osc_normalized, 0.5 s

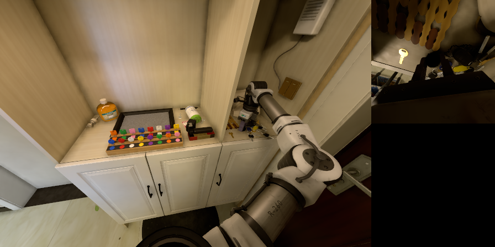R 705 -438 21, 1 0 -100, 55 -83 1, 33. Base. Head -12 38. Camera 255 -18 460, 77 -17 -61, -21 -98 0

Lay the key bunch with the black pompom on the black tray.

[-0.066, -0.050, 0.294, 0.000, 0.000, 0.000, 0.99, 0.000, 0.000, 0.000, 0.000, 0.000]
